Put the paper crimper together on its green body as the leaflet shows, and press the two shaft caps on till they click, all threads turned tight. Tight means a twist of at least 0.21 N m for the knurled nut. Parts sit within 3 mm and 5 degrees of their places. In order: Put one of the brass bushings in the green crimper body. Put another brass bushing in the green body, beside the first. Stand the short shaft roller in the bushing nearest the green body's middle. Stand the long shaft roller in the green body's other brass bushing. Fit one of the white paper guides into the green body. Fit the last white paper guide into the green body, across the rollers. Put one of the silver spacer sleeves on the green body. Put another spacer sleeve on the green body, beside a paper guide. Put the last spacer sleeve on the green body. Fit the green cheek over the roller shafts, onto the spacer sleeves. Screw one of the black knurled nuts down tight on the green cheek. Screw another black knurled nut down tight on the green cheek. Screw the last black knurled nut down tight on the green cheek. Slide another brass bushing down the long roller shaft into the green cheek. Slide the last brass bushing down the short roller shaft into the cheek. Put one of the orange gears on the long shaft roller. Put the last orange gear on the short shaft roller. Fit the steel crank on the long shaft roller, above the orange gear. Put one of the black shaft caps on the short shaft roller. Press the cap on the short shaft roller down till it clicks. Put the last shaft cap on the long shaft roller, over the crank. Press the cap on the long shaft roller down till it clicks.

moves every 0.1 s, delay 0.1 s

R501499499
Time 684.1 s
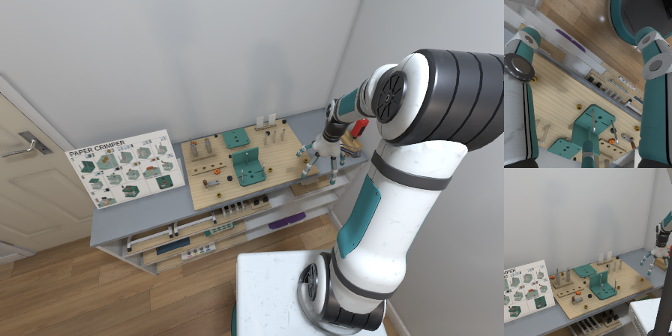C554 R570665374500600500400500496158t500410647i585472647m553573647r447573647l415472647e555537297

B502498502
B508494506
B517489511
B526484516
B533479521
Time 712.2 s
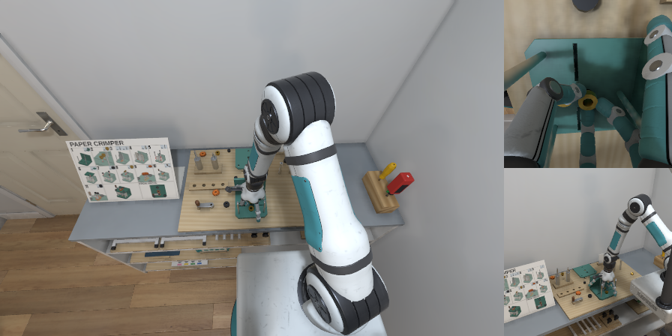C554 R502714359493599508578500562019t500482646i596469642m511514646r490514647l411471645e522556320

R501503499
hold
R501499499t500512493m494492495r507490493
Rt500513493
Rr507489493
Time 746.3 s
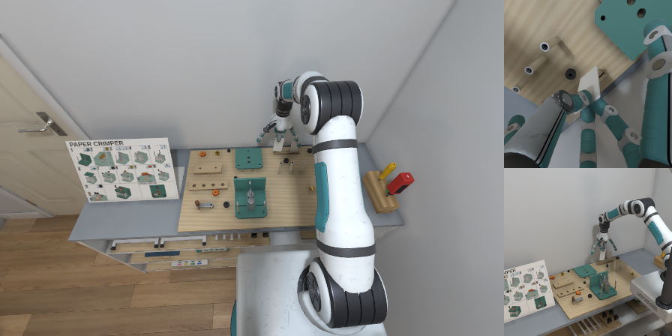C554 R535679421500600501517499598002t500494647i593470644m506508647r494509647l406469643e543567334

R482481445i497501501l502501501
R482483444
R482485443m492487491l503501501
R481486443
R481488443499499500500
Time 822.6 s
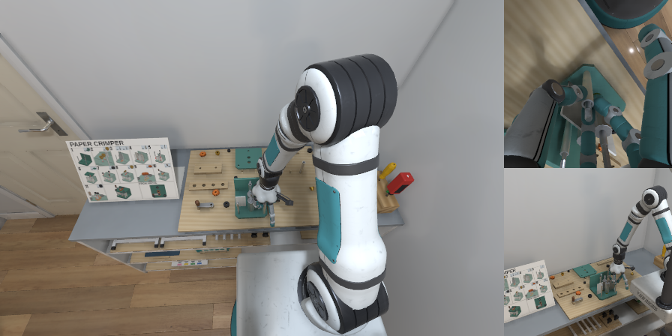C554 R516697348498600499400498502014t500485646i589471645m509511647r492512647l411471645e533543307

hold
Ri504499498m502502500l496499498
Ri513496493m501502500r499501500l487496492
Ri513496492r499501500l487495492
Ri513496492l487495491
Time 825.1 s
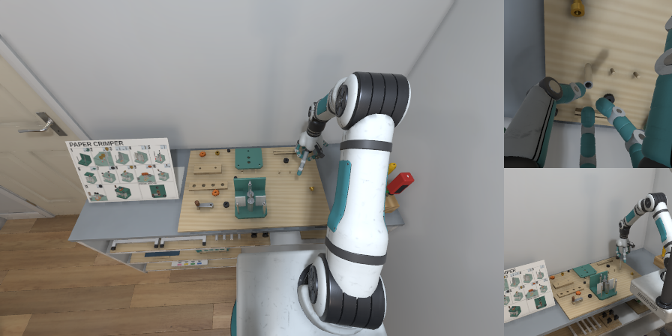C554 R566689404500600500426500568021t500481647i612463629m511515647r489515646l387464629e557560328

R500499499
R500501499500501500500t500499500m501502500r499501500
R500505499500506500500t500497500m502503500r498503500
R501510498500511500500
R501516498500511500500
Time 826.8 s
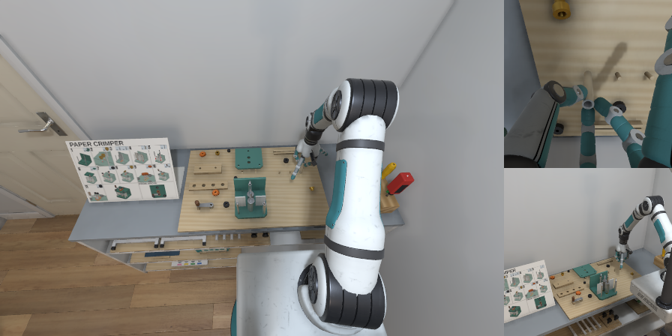C554 R566701404500600500439500579014t500486647i612463629m508512648r491513647l387464629e557565332

Rt500507496i499501501m496494496r504495497l502501502
Rt500512492i496502504m493490492r507491493l506502505
Rt500515490i494502505m492488491r508489492
Ri494502505l506502505
Ri494502505l506502505
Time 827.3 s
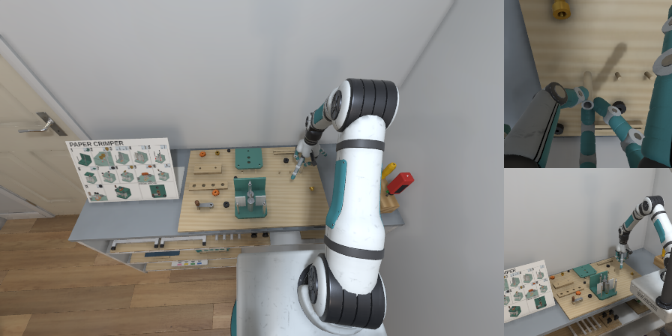C554 R566701404500600500439500579010t500488646i608465634m507510646r492511646l393465634e557565332

Rt500514492i494502505l506502505
Ri494502505l506502504
R501498499l506502504
R501489499l507502504
R499478498l507502504
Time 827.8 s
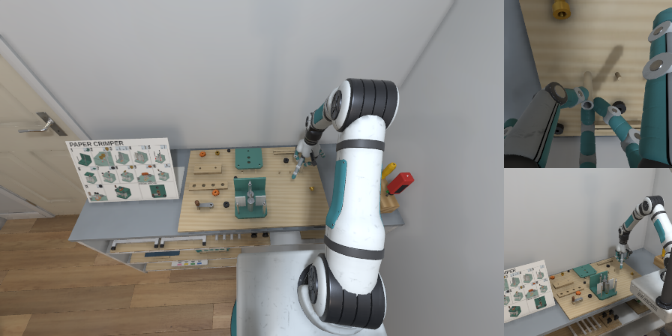C554 R566701404500600500439500579010t500488646i601467640m507510646r492511646l401468640e557565332

R492467493500502500500l506502504
R482461486500504500500l506502503
R472460478500507500500
R464464472499509500500l502500500
R460467469499510500500l501500500
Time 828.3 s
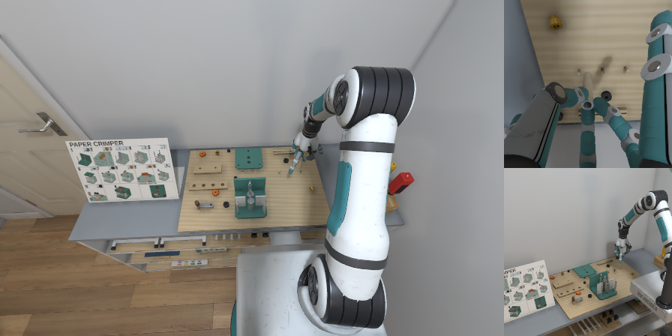C554 R559684399500600501444499583010t500488646i600468640m507510646r492511646l410471645e553553322

R459470468500511501500
R459472467500511501500
R458473467499511501500
R457475466499511500500
R457476466499511500500
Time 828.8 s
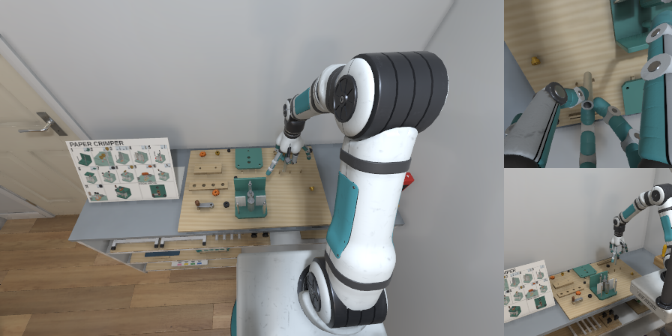C554 R537668382500600501462499592010t500488646i600468640m507510646r492511646l411471645e544540304

R456478466499511501500
R456480466500511501500
R455483465500511501500
R455486464499511501500
R454492464499512501500
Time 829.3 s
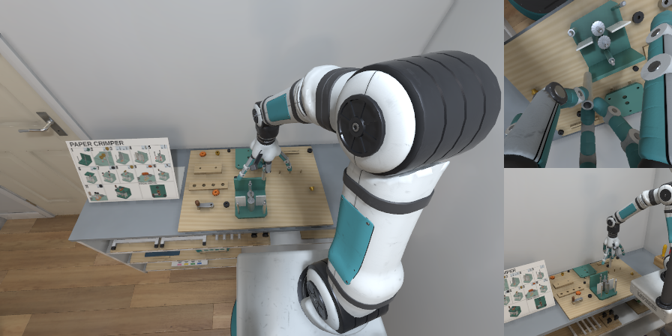C554 R512657364501600501481499598010t500488646i600468640m507510646r492511646l411471645e539533287

R455499465500512501500
R461514469499510501500
R470526476499508501500
R483530487
R494525495
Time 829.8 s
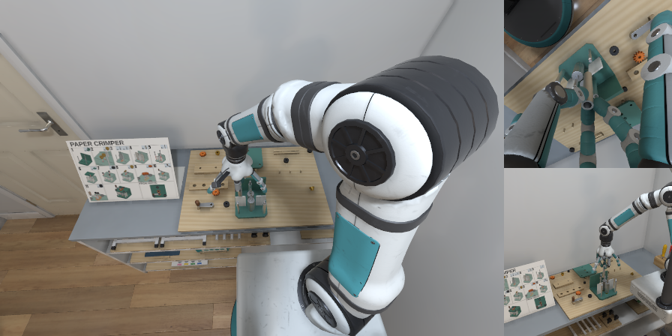C554 R490661348501600501501499600010t500488646i600468640m507510646r492511646l411471645e534533283

R500514499
hold
hold
hold
R501500499
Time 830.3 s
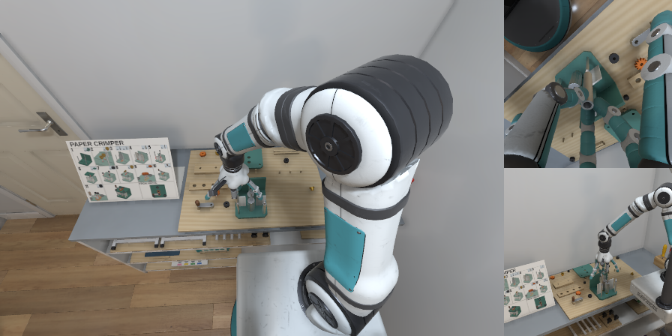C554 R489668346500600500502500600010t500488646i600468640m507510646r492511646l411471645e531534287

R501501499500501500500
R502502499
R502503499
R501504499
R501504499
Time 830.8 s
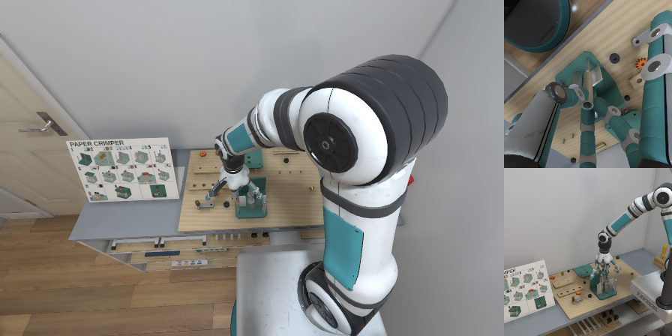C554 R489669346500600500503500600010t500488646i600468640m507510646r492511646l411471645e531535287

R501504499t500514491m493490493r508491493
R501504499
R501503499
hold
hold
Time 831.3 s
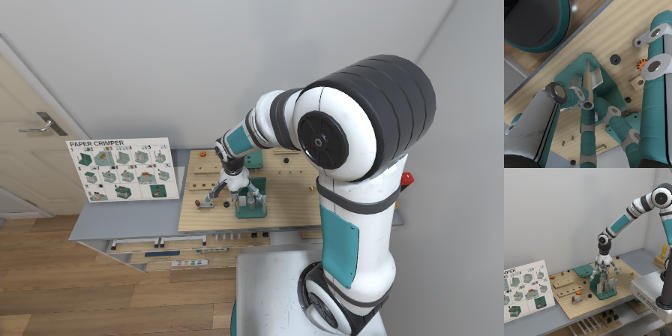C554 R489672346500600500503500600010t500488646i600468640m507511646r492511646l411471645e529535289

hold
R501509499
R501520499
R501528499
R501532499
R501533499
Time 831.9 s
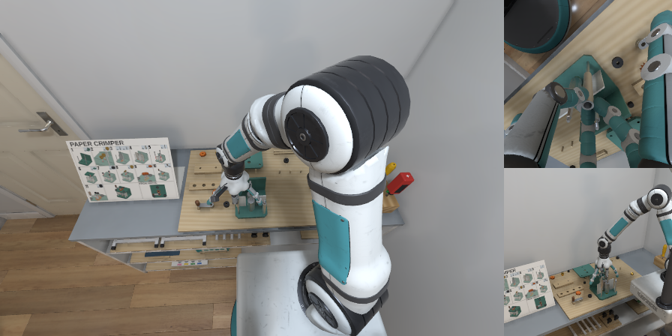C554 R489679346500600500503500600010t500488646i600468640m507511646r492511646l411471645e526538294

R501532499
R501529499
R501524499
R501513499
hold
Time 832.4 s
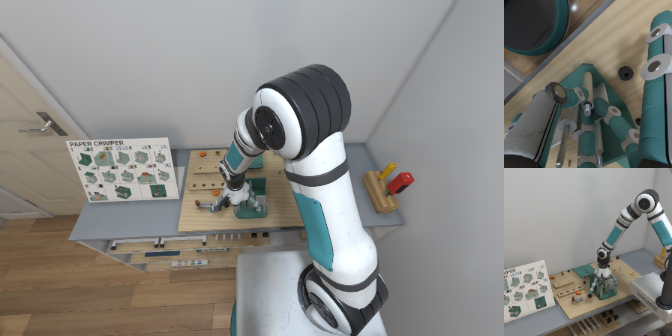C554 R489697346500600500503500600010t500488646i600468640m507511646r492511646l411471645e518546305

hold
Rt500510494m494492495r506492495
Rt500504498m498497498r502497498
Rt500499500m501500500r500501500
Rm501500500r500501500
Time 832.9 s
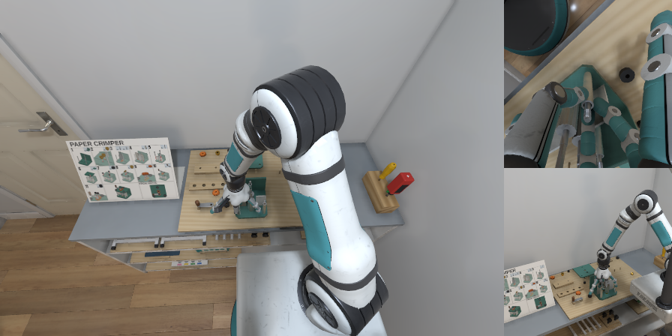C554 R489697346500600500503500600011t500487646i600468640m508511647r492512646l411471645e518546305

Rm500501500r500501500
Rt500500499m500501499
Rt500497499m502502499r498502499
Rm502502499r498502499
hold
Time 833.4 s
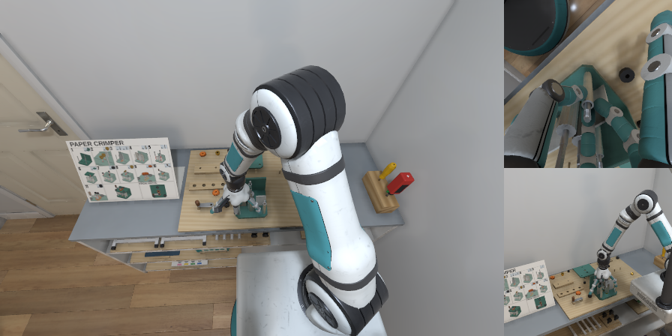C554 R489697346500600500503500600016t500485646i600468640m509513646r490514646l411471645e518546305

Rt500498501i506498495m501502501r499501501l489497494
Ri509497493m501501501r500500501l487496492
Ri509497492l487496492
R501497499i508497493l489496492
R501490499l492497494
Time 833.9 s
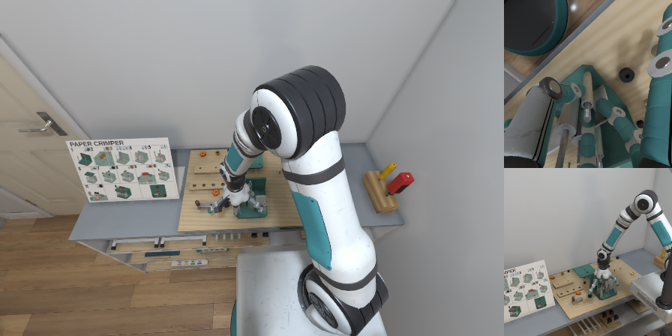C554 R489697346500600500503500600021t500482646i608465634m511515647r489515646l398467637e518546305

R501482499l493498495
R502472499i504499496l495498496
R502466499i504499496l496499497
R501469499
R501478499
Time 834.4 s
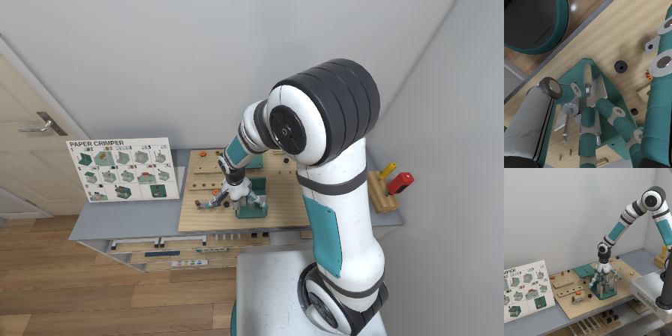C554 R489685346500600500503500600021t500482646i610464632m511515647r489515646l388463630e523540298

R500488500
hold
R501499499
hold
Rt500499500r499501500
Rt500489504m506508504r494509504
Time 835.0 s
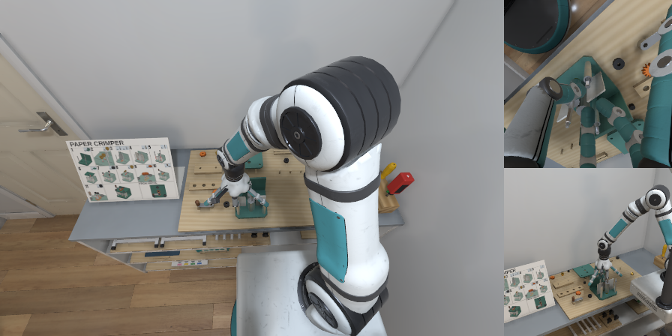C554 R489680346500600500503500600021t500482646i610464632m511515647r489515646l387463629e526538294

Rt500466507m520527507r480527507
Rt500446504m530541505r467545504
Rt500445497m535548496r465548496
Rt500461493m525535493
Rt500480494
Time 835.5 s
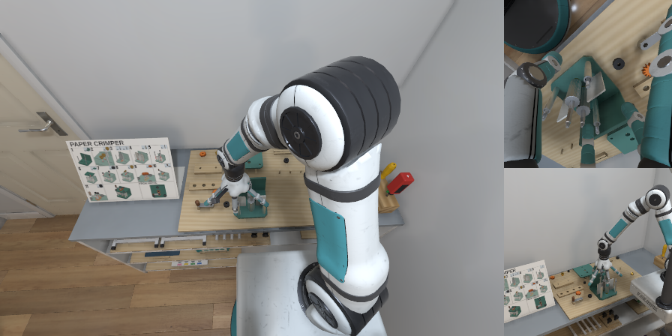C554 R489680346500600500503500600137t500422651i610464632m544560652r455562651l387463629e526538294

Rt500492497
Rr498503499
Rm501501499
R501498501500499500500t500501500
R502492507500495500500t500501500
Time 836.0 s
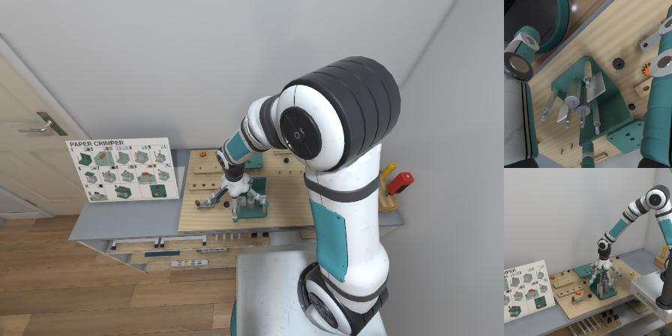C554 R489680346500600500503500600158t500409646i610464632m553573647r447573647l387463629e526538294

R503487516500489500500
R505486532500479500500
R506489547500470500500
R507494556500464500500
R508499559500461500500
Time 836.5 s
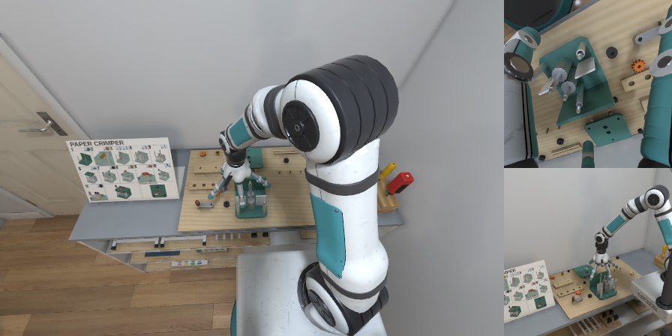C554 R490675360500600500473500596158t500410646i610464632m553573647r447573647l387464629e527540299

R508504560501460500500
R508507559501461500500
R508512558501462500500
R507517557501462500500
R507523554501464500500
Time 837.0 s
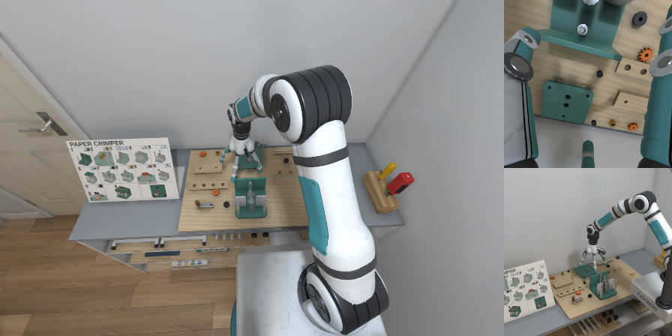C554 R494678392500600499416501554158t500410646i610464632m553573647r447573647l387464629e525553318

R507529550501467500500
R506537541501473501500
R504542531502479501500
R502537518502487500500
R501527507i504499496
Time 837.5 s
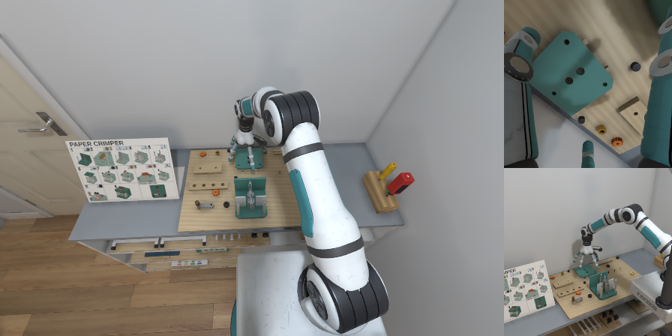C554 R498698417500600499400500498158t500410646i610464632m553573647r447573647l387464629e524580337

R500513501501499500500
R501503499
hold
hold
Rt500492497i503499497m504506497r496505497l497499497
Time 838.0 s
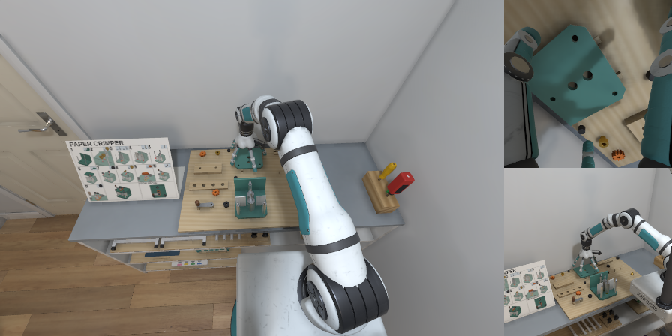C554 R498703419500600500400500496158t500410646i611464631m553573647r447573647l387464629e523583339

Ri501499499l502501502
Rt500494497i495501504m504505497l507502507
Ri494502505r498503498
Ri493502505l508502506
Ri493502505
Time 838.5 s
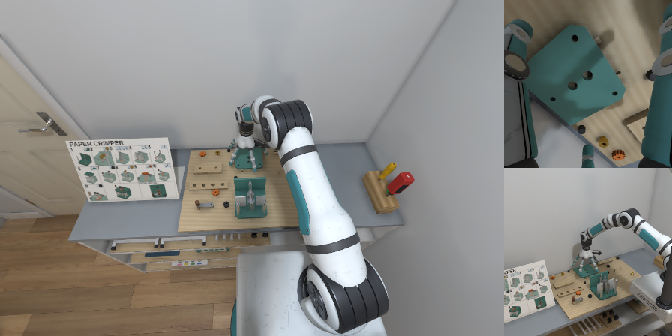C554 R498703419500600500400500496158t500402643i607465635m557579643r443578644l394465635e523583339

Ri493502505l501500501
Ri493503505l497499498
Ri495502503l497499498
hold
Ri498501501
Ri497501501
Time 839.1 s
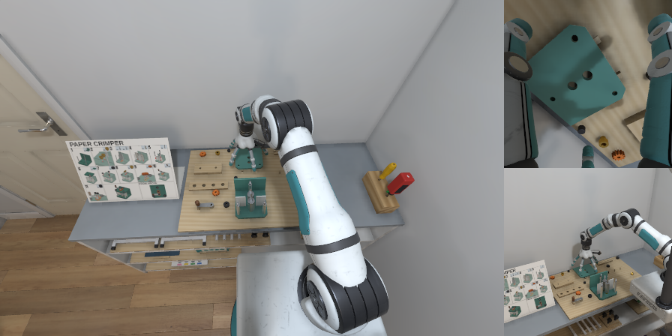C554 R498703419500600500400500496158t500402643i596469641m558579643r442579643l397466638e524583339

R501500500t500499500
R501506505i498501501
R501512512
R501519515t500499499
R501523514i499500500
R501523507
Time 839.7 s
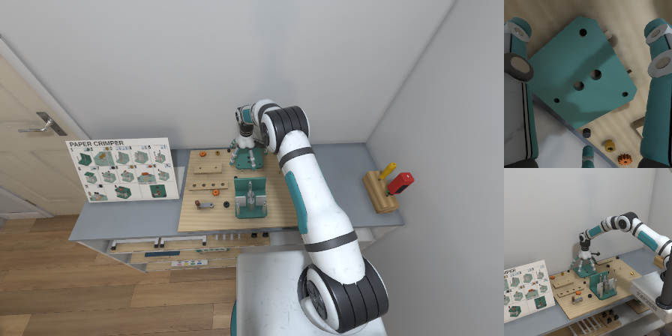C554 R497709423500600500400500496158t500401643i593470643m558579643r442579643l397466638e523590342

R501519502
R501511500t500501501l497500498
hold
hold
Rt500500499
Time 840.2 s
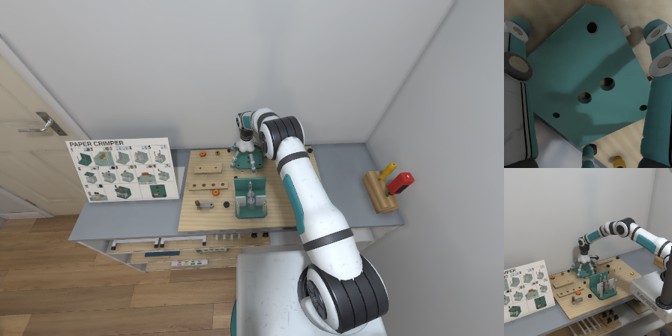C554 R498717425500600500400500496158t500401643i593470643m558579643r442579643l399466639e523598344

Rt500510504i520493486m494492504r506492504l489497490
Rt500514504m492490504r508489504
Rt500515504m491488503r509488503
Rt500510501m496495501r504495501
Rt500499501m501500500r500499500
